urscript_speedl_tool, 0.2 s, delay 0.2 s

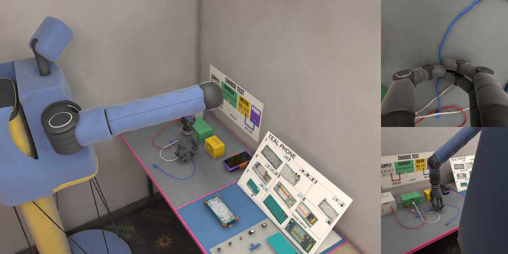R -24 1444 1565, -4 100 -4, -79 -5 -61, 0, tips 0 -9 159, 15 5 160, -15 5 161. Camera 1447, 0 62 79, 100 0 0

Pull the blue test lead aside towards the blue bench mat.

speedl(in_tool([0.138, 0.022, -0.013, 0.00, 0.00, 0.11]), a=5)
rq_move(255)
set_thumb([0.000, 0.000, 0.000])
set_index([0.000, 0.000, 0.000])
set_middle([0.000, 0.000, 0.000])
